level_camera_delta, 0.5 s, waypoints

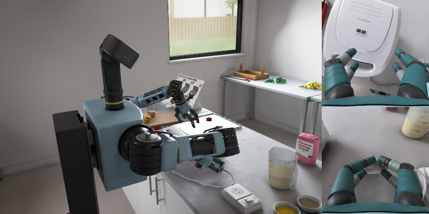R 247 643 1078, 74 58 33, 41 0 -91, 4, tips 19 -7 124, 19 14 128, -19 21 130, -19 -29 131. L 128 497 1295, 33 90 28, 65 -1 -76, 82, tips 19 49 131, 19 -49 131, -19 -49 131, -19 49 131. Base. Camera 700, -1 30 95, 100 5 0

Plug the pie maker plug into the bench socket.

R518463478482528522526t500483507i500510504m500500501r500513499 L500500500500500500501t500500500i500500500m500500500r500500500 B500500500
